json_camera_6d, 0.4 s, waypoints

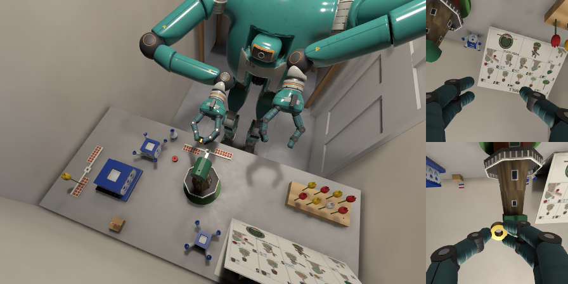R -39 -13 713, -34 91 -25, 94 32 -12, 13, tips 0 -15 145, 12 16 146, -12 14 147. L 195 -6 620, -24 97 7, 97 24 5, 63, tips 0 41 145, 12 -40 147, -12 -40 147. Base. Camera 832, 3 -46 -89
{"right": {"position": [-0.039, -0.013, 0.713], "rotation": [0.031, 0.279, 0.960, 0.940, 0.319, -0.124], "gripper": 0.013, "thumb": [0.000, -0.015, 0.145], "index": [0.012, 0.016, 0.146], "middle": [-0.012, 0.014, 0.147]}, "left": {"position": [0.195, -0.006, 0.620], "rotation": [-0.031, -0.082, 0.996, 0.969, 0.241, 0.050], "gripper": 0.063, "thumb": [0.000, 0.041, 0.145], "index": [0.012, -0.040, 0.147], "middle": [-0.012, -0.040, 0.147]}, "base": [0.000, 0.000, 0.000]}

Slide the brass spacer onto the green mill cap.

{"right": {"position": [-0.006, -0.003, 0.697], "rotation": [-0.034, 0.445, 0.895, 0.940, 0.317, -0.122], "gripper": 0.000, "thumb": [0.000, -0.008, 0.143], "index": [0.012, 0.010, 0.144], "middle": [-0.012, 0.009, 0.145]}, "left": {"position": [0.195, -0.006, 0.620], "rotation": [-0.031, -0.082, 0.996, 0.969, 0.242, 0.050], "gripper": 0.064, "thumb": [0.000, 0.041, 0.145], "index": [0.012, -0.040, 0.147], "middle": [-0.012, -0.040, 0.147]}, "base": [0.000, 0.000, 0.000]}
